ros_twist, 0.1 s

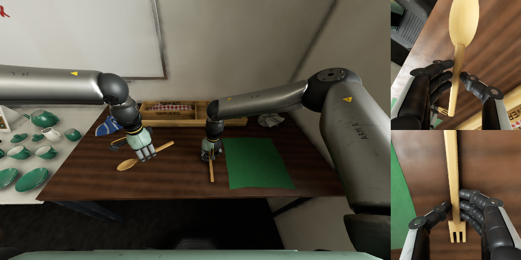R 518 -78 18, -1 0 -100, -2 100 0, 12, tips 0 -16 145, 23 14 146, 0 14 147, -23 13 147. L 451 210 143, 0 -1 -100, 82 58 0, 12, tips 0 16 145, 23 -12 147, 0 -14 146, -23 -14 146. Base. Head 0 46. Camera 136 1 614, 69 0 -72, 0 -100 0

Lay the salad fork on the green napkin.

right_twist: {linear: {x: 0.000, y: 0.000, z: 0.000}, angular: {x: 0.00, y: 0.00, z: 0.00}}
right_gripper: {position: 0.000}
right_thumb: {thumb_x: 0.000, thumb_y: 0.000, thumb_z: 0.000}
right_index: {index_x: 0.000, index_y: -0.014, index_z: -0.003}
right_middle: {middle_x: 0.000, middle_y: 0.000, middle_z: 0.000}
right_ring: {ring_x: 0.000, ring_y: 0.000, ring_z: 0.000}
left_twist: {linear: {x: 0.000, y: 0.000, z: 0.000}, angular: {x: 0.00, y: 0.00, z: 0.00}}
left_gripper: {position: 0.000}
left_thumb: {thumb_x: 0.000, thumb_y: 0.000, thumb_z: 0.000}
left_index: {index_x: 0.000, index_y: 0.000, index_z: 0.000}
left_middle: {middle_x: 0.000, middle_y: 0.000, middle_z: 0.000}
left_ring: {ring_x: 0.000, ring_y: 0.000, ring_z: 0.000}
cmd_vel: {linear: {x: 0.000, y: 0.000}, angular: {z: 0.00}}
head: {pan: 0.00, tilt: 0.00}
